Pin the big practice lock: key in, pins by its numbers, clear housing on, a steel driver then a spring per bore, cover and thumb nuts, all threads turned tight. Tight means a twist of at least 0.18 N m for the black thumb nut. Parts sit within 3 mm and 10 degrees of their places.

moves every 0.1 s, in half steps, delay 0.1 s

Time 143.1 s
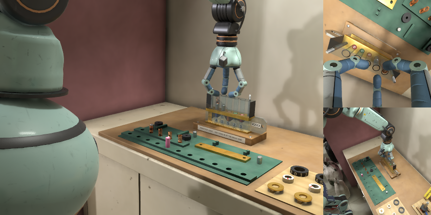C515 R549552497500600501429499570031t500474632i519510632m481511632e502435449

Rt500505500
Ri498499499m502499499
Rt500503498i495497498m504498498
R500498500t500504497i494497497m505497497
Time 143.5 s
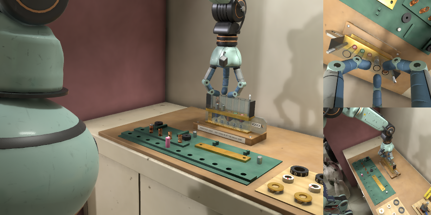C515 R549552496500600501429499570025t500477633i517509631m483510631e502435448

R500482498t500503498i497499499m502499499
R500464492500502500500t500500499i503502501m497502501
R504460474500514500500t500496501i507504502m493503502
R509468452500530500500m494503502
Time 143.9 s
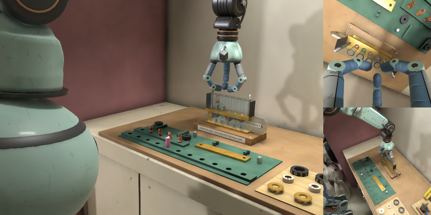C515 R549547495500600501430499572023t500479631i516509631m484510631e501432447

R517482426500552500500
R520496406498570500500i502501501
R522510396498580500500
R520520396498582500500
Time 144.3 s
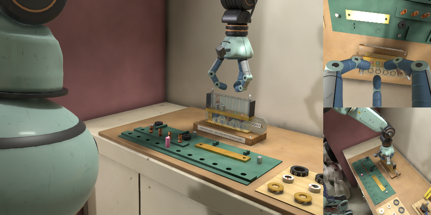C515 R553545475500600501473499596032t500476632i521512632m479512632e502424437

R520528396498584500500
R520534400498582498500
R520546404498582500500
R517554410498582500500
